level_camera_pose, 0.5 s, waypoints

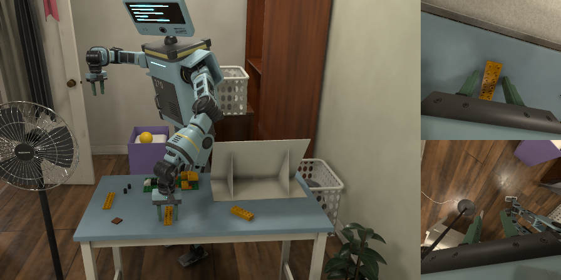R -652 516 2001, 0 100 0, 66 0 76, 41. L -169 814 1182, 0 100 0, -100 0 -8, 52. Base. Camera 828, 0 38 93, 100 0 0
R337629750500600500566500576041 L458703546500600500400500492052 B500500500

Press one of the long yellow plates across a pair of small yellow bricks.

R337629750500600500566501575041 L458704546500600500400500492013
